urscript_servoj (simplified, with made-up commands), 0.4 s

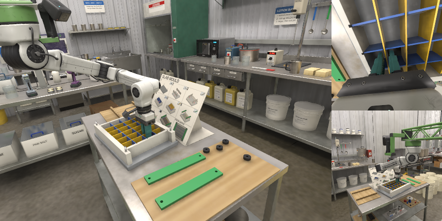R joints -35 70 103 104 -68 -83 -79, 703 -149 64, -1 0 -100, -11 99 0, 18. Torso joints 526. Base. Camera 385 -888 526, 46 79 -39, 85 -53 -7
servoj([-0.6128, 1.2224, 1.7966, 1.8103, -1.1823, -1.4498, -1.3759])
rq_move(207)
set_torso([0.526])
set_base([0.000, 0.000, 0.0000])

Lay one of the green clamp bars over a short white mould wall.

servoj([-0.5258, 1.2751, 1.7244, 1.8240, -1.2517, -1.5033, -1.4395])
rq_move(98)
set_base([0.000, 0.000, -0.0002])
